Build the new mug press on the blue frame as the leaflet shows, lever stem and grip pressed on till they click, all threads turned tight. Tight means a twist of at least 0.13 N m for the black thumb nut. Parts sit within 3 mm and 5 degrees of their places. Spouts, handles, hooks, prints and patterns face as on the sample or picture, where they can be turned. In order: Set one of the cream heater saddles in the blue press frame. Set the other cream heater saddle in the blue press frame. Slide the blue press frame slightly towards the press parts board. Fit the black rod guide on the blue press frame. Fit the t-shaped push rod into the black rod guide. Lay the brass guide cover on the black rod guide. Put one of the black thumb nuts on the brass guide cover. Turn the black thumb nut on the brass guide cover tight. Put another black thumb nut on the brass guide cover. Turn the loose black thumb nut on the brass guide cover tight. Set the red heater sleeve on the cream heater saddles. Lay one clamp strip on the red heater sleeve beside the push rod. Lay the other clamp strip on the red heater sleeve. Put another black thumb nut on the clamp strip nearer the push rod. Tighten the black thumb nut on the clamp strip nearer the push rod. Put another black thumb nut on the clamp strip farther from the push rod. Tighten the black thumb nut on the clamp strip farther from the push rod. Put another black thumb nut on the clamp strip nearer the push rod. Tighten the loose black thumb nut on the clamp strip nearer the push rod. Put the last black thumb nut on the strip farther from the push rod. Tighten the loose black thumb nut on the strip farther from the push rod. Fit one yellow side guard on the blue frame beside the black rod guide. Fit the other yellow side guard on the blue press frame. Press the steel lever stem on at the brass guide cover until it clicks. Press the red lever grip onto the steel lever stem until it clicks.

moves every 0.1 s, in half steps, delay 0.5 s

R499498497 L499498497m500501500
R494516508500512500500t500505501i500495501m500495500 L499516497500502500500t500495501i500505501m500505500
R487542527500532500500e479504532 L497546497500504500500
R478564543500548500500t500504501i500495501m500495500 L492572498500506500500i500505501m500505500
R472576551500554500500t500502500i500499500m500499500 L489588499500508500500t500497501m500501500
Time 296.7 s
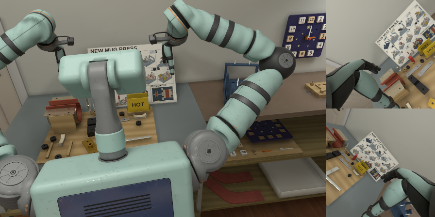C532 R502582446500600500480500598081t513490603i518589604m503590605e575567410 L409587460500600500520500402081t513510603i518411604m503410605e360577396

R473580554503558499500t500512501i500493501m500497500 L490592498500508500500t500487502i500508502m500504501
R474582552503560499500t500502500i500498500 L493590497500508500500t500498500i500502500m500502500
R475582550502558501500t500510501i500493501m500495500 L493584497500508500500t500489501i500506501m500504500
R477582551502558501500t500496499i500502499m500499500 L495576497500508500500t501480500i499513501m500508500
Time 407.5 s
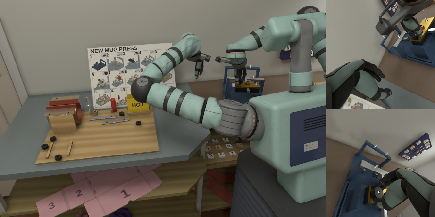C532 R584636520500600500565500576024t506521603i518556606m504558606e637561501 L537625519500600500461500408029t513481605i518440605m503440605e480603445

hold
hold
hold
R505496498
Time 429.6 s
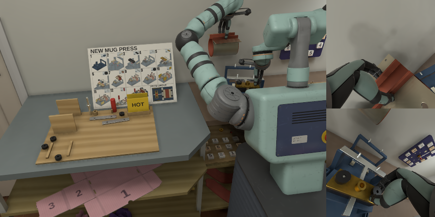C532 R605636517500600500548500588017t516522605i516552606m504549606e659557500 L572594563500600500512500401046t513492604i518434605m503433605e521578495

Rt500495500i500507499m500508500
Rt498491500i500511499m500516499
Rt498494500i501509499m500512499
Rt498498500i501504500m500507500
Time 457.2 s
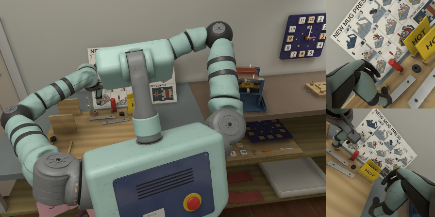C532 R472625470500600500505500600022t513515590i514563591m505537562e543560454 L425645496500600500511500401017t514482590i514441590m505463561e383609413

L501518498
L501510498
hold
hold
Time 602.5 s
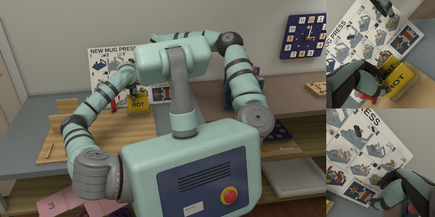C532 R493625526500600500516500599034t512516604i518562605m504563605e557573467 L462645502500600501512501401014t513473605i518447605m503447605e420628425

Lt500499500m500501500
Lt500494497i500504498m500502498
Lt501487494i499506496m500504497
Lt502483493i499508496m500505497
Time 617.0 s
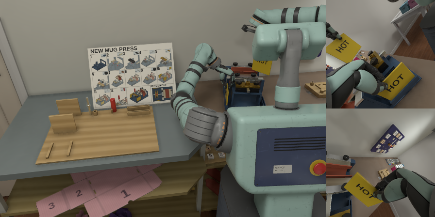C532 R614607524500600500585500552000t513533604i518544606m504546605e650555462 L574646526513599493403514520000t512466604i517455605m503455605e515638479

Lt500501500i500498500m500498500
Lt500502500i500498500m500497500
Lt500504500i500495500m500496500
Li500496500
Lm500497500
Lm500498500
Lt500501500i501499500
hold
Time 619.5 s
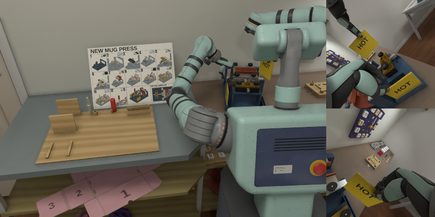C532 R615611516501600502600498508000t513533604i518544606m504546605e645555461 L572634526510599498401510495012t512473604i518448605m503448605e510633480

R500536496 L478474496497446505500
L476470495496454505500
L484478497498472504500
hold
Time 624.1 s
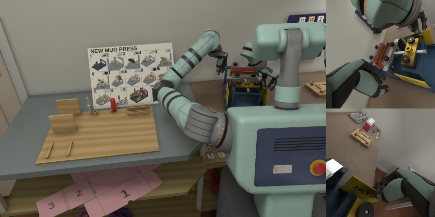C532 R616641510502600501596499471000t514532605i523541605m503546605e647571475 L563625526500600500437500423012t512473604i518448605m503448605e497623477

hold
R503498499
R503492499
R501492498
R502490496
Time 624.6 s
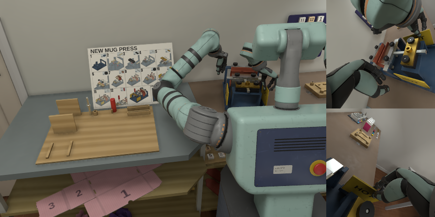C532 R616641510502600501596499471000t514532605i522541605m503545604e647572475 L563625526500600500437500423012t512473604i518448605m503448605e497623477

hold
R502494496t505519492i494490495
hold
hold
hold
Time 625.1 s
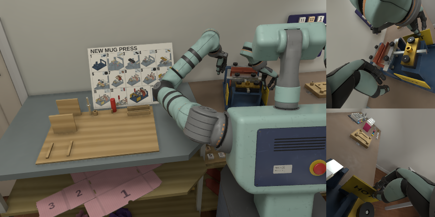C532 R616640510502600501596499471000t514531605i522541605m503546605e647571475 L563625526500600500437500423012t512473604i518448605m503448605e497623477

hold
R502496496503490499500
R503498495504480500500
R503500495504486500500
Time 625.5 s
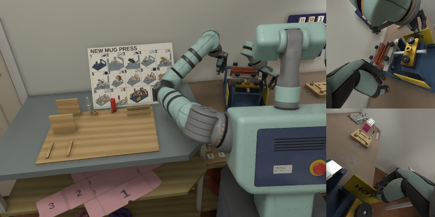C532 R616640510502600501596499471000t514532605i520543606m503545605e647571474 L563625526499600500437500423012t512473604i518448605m503448605e497623477

R502502496
R501504498
R501504498
R501504498
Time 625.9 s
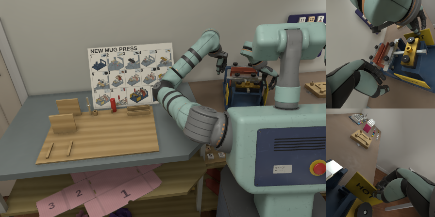C532 R616640510502600502597498474000t515533605i519544606m503545604e647570474 L563625526500600500437500423012t512473604i518448605m503448605e497623477

R501502498
R502500496
Rt503518493
hold
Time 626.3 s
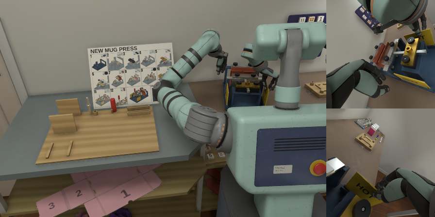C532 R616641510502600504598499480000t515533605i519544606m503545604e648570474 L563625526499600500437500423012t512473604i518448605m503448605e497623477

hold
R503506499502500510500e520518509
R503512497502500519500
R505514498502498521500
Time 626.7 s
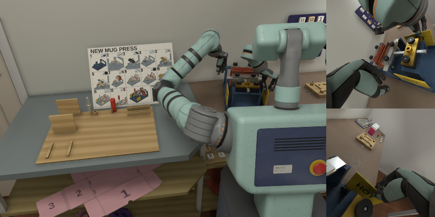C532 R616642510502600504598499480000t515533605i519544606m503545604e648571474 L563625526500600500437500423012t512473604i518448605m503448605e497623477

R505510498503500517500
R502504496502500510500
hold
hold
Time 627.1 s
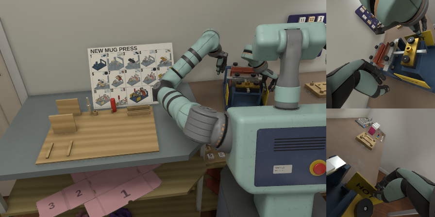C532 R616643510499600504598502480000t514533605i519544606m503545604e651572475 L563625526500600500437500423012t512473604i518448605m503448605e497623477

hold
Rt502514495i498491496m501497499
Rt501505499i499497499m500499500
Rt500499500i500501500m500501500
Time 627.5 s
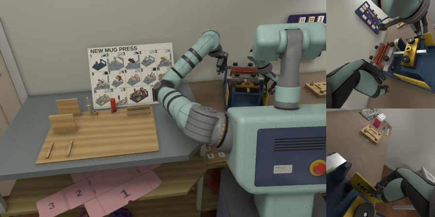C532 R617645510487599506597514481000t514532605i519543606m503545604e658575475 L563625526499600500437500423012t512473604i518448605m503448605e497623477

Rt500499500i500501500
Rt500498500i500502500m500502500
Rt500498500i500502500m500503500
Rt500495499i500507499m500506500
Rt500497499i499507499
Ri499505500
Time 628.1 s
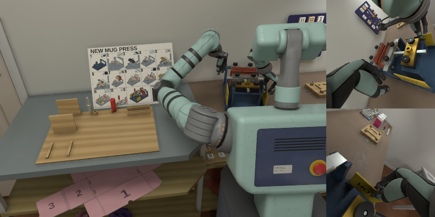C532 R616645510487599506597514481001t514531605i519544606m503545605e658575475 L563625526499600500437500423012t512473604i518448605m503448605e497623477

Rt499499500m500501501
Rt499500500i499500500
hold
hold
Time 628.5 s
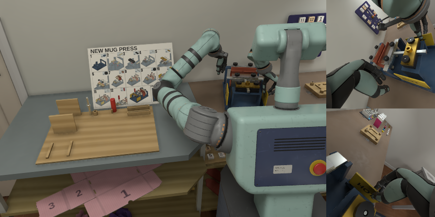C532 R616645510487599506597514481007t514529605i519547606m503549605e658575475 L563625526499600500437500423012t512473604i518448605m503448605e497623477

R499494497
R496492498
R496492498
R496492498
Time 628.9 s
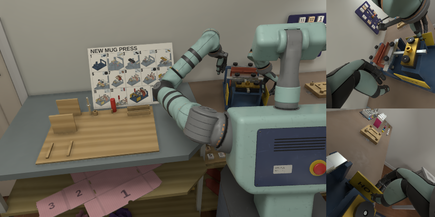C532 R616645510487599506597514481013t513526604i518552606m503552605e658575475 L563625526499600500437500423012t512473604i518448605m503448605e497623477

R498490499
R501490498
R502484496
R502478496
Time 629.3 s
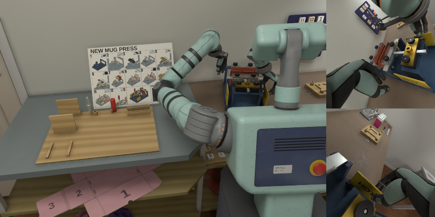C532 R616645510487599506597514481013t513527604i518552605m503552605e658575475 L563625526499600500437500423012t512473604i518448605m503448605e497623477

R501484498
R501492498
hold
hold
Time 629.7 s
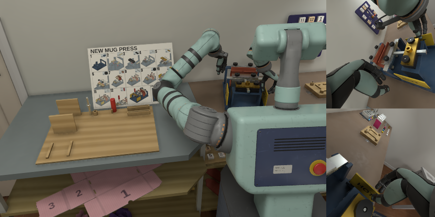C532 R615643510487599506597514481013t513527604i518552605m503552605e657574475 L563625526499600500437500423012t512473604i518448605m503448605e497623477

R501472503500496500500 Lt500503500i500498500m500497500
R499446513500486500500 Lt500506500i500495500m500494500
R497440531499468497500 Li500495500
R496446551498450495500
R496458562501440494500
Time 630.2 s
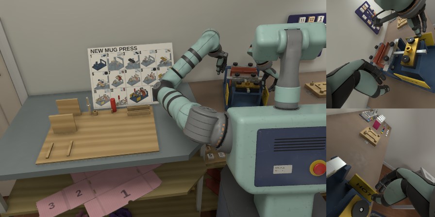C532 R616641510487599506597514481013t513527604i518552605m503552605e657572474 L563625526499600500437500423012t512473604i518448605m503448605e497623477

R495470564501438494500
R495478564501438494500
R495482564503438495500 L501496503500496500500
R494488561504438495500 L500496524500474500500
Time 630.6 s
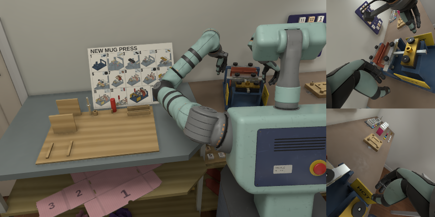C532 R615632514487599504599513493013t513527604i518552605m503552605e655567471 L563625526499600500437500423021t512477604i518444605m503444605e497623477

R496492562504438495500 L499496546500450500500
R496496562506438496500 L498496556501440498500
R497498560506440496500 L498496561503438499500e543480517
R497504558506442496500 L499496559502438501500
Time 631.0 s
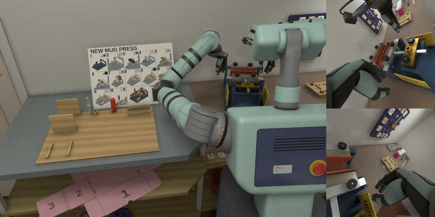C532 R614625528492600497592509538013t513527604i518552605m503552605e651566470 L563625526499600500437500423024t512478604i518443605m503442605e497623477

R497510554505446498500 L499496555502442501500
R498508532504466500500 L501496531503464499500
L501496507
L497496497502498501500
